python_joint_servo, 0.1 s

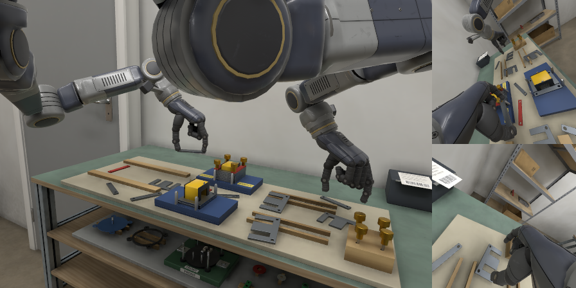R joints 36 96 -111 77 79 -101 144, 511 -323 90, 0 0 -100, -25 -97 0, 46, tips 15 5 125, 15 89 126, 6 44 75, -10 40 66, -21 39 59. L joints 41 67 -70 88 88 -75 -36, 504 87 132, 1 -5 -100, -26 96 -5, 42, tips 15 -8 125, 15 -86 125, 6 -45 63, -10 -43 56, -22 -42 51. Torso joints 562. Base. Camera -157 -336 329, 86 45 -23, 47 -88 4
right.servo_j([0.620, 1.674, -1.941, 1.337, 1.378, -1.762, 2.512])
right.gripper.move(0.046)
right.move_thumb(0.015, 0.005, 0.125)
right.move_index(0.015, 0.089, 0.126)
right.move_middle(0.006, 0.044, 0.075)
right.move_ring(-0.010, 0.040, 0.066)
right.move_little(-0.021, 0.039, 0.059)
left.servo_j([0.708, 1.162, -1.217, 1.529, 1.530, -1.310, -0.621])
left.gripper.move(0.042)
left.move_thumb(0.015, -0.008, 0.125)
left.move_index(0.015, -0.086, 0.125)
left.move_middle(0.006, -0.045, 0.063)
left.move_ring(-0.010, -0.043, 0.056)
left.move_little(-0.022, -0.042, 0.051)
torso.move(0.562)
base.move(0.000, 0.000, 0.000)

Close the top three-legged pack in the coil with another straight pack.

right.servo_j([0.621, 1.677, -1.940, 1.339, 1.380, -1.764, 2.511])
right.move_thumb(0.016, 0.005, 0.125)
right.move_middle(0.006, 0.043, 0.074)
left.servo_j([0.634, 1.196, -1.192, 1.420, 1.729, -1.478, -1.007])
left.gripper.move(0.027)
left.move_thumb(0.016, -0.030, 0.122)
left.move_index(0.017, -0.064, 0.123)
left.move_middle(0.006, -0.044, 0.063)
torso.move(0.560)
